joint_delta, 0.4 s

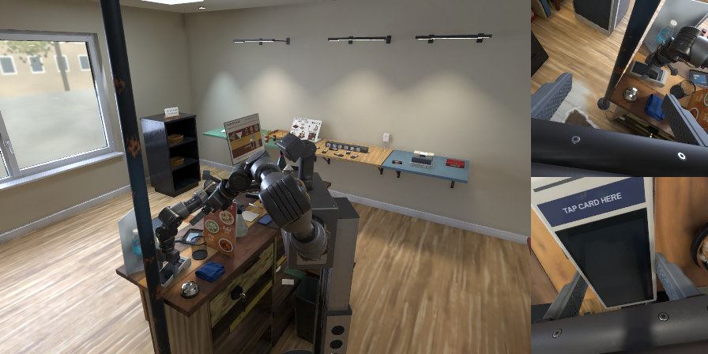R joints 91 -5 -118 44 -62 22 86, 666 -44 47, 6 11 -99, -86 51 0, 80. L joints 157 41 -102 134 -69 14 -6, 444 198 488, 69 -21 -70, -28 -96 0, 110. Torso joints 910. Base. Camera 278 1133 1001, -5 -92 -38, -100 6 0

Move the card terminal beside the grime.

R585569540649458503457490 L501500501500500502500500 B500500500
